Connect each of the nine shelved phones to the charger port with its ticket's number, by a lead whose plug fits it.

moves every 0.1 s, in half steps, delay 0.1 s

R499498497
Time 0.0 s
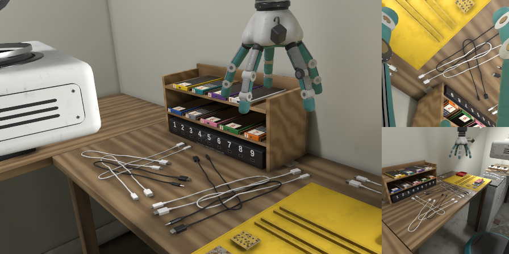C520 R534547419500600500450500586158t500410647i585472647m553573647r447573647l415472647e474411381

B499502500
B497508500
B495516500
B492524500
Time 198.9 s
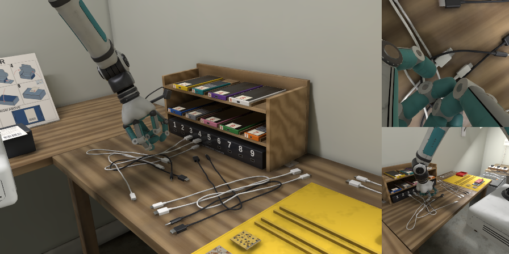C520 R467603498540591487435518426033t500470632i480506594m517524633r513502620l511492620e408466451

Rr497484483l507514483
Rl507514483
hold
Rr498487488l506512487
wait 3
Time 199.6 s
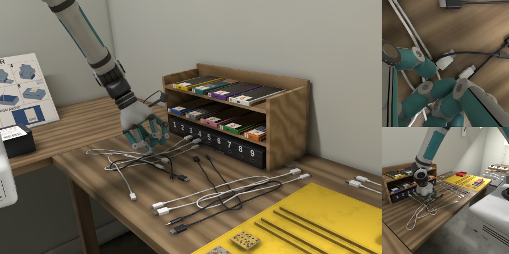C520 R467605498543589486435520426033t500470632i480507593m517524633r514502618l511491618e408467453

Rm496494502
hold
Rm493490493
Rm492489491
Rm492490491
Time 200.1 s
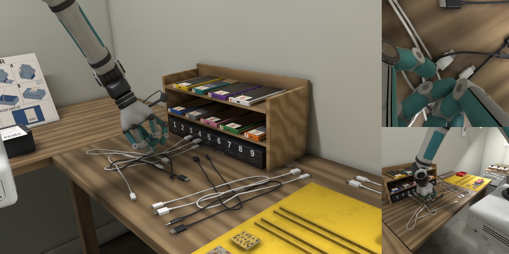C520 R467605498543589486435520426027t500470632i480507593m512517631r514501618l511491618e408467453

Rm493490491r497487488
Rm493490490l505512487
Rm492491490r497488488
Rm492491490r497488488l505512488
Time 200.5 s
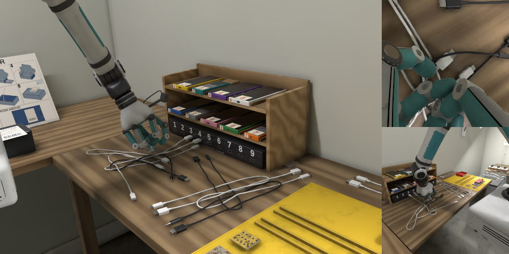C520 R467605498543589486435520426025t500470633i479507592m511513630r514501616l511491616e408467453

Ri501500501m492491490r497488488l505512488
Rm492491490r497488488l505512488
Rr497488488
R501500498500502500500m496496496r499495495l503505495
R504504497500508500500
R508510498497516501500
R514518499496524503500m496496496l502505495
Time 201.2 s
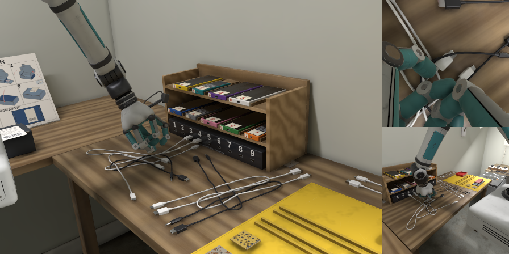C520 R468606497543589484432520429024t500470632i479507591m510512630r514501616l511490616e410469455

R519524499496530503500
R519526499496528503500
R514526499497524501500
R510520499
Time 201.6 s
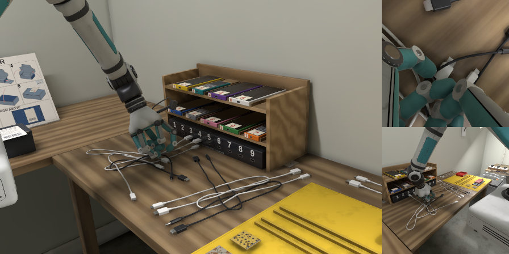C520 R471611498537589474420516442024t500470632i479507591m510512630r514501616l511490616e414475460

R506516501500504500500
R507508504
R509500509503500499500
R505498507504500497500
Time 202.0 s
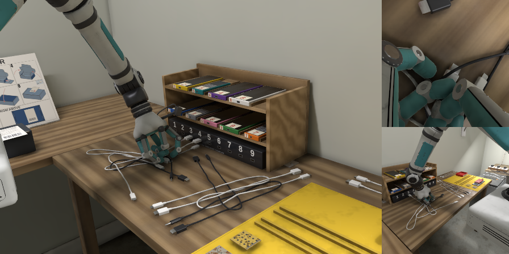C520 R473615498535589471416516447024t500470632i479507591m510512630r514501616l511490616e416479463

R502496501505500496500
hold
hold
hold
